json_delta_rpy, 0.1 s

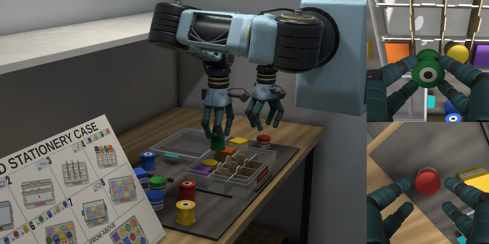R 361 -270 97, 0 0 -100, 48 88 0, 40, tips 19 -28 131, 19 28 131, -19 28 131, -19 -28 131. L 396 -43 125, 0 0 -100, -12 99 0, 24, tips 19 21 131, 19 -20 131, -19 -20 131, -19 21 131. Base. Camera -291 1129 580, 54 -79 -30, -83 -56 -1

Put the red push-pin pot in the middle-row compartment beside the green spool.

{"left": {"grip": 0.09}}
